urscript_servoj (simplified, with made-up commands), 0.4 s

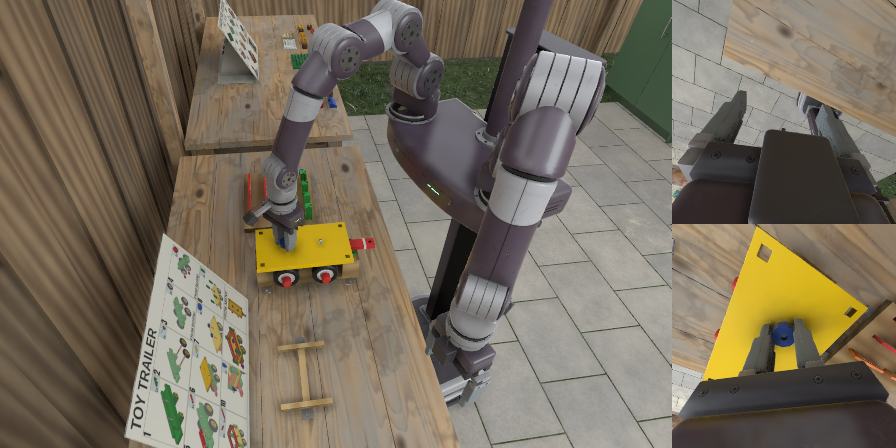R joints -15 37 47 71 0 26 168, 454 -85 887, 0 0 -100, 45 -89 0, 28. L joints 41 27 22 111 0 20 -40, 319 412 982, 0 0 -100, 1 -100 0, 94. Torso joints 806. Base. Camera 673 668 1693, -31 -65 -69, -91 41 3
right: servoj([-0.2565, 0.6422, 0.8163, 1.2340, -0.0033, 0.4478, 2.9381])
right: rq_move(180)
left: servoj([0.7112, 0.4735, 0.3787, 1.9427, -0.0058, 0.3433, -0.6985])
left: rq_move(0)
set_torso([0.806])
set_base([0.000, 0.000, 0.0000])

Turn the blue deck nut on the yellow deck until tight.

right: servoj([-0.2575, 0.6370, 0.8208, 1.2386, -0.0088, 0.4368, 2.9482])
right: rq_move(142)
set_base([0.000, 0.000, 0.0001])
